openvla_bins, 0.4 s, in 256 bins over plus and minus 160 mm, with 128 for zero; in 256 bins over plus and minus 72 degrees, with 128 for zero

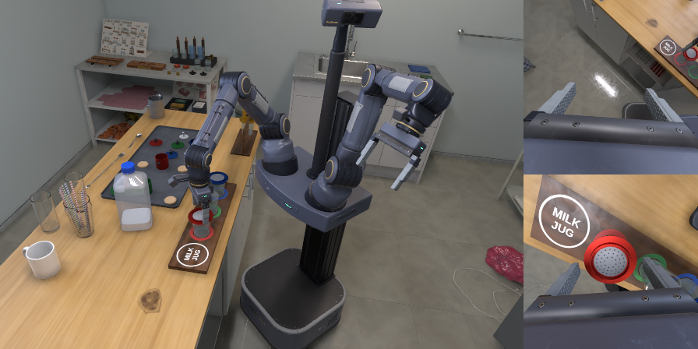R -217 128 1324, -6 82 57, -43 -53 73, 101. L 296 -3 955, -52 83 21, -54 -51 68, 110. Base. Camera 992, 6 -82 -57

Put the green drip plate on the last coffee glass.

114 93 151 128 125 127 238 128 128 128 128 128 128 255 128 128 128
